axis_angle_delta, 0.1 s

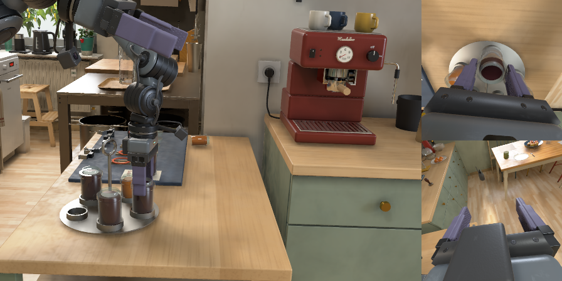R 526 -291 1249, 93 -9 -36, -10 -100 1, 94. L 441 98 881, 0 0 -100, -14 -99 0, 57. Base. Camera 568 -961 1302, 3 96 -28, 100 -1 4

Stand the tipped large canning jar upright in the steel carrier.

right position: 0.0 0.0 0.0
left position: 0.0 0.0 0.0; gripper: 7.0
base: 0.0 0.0 0.0
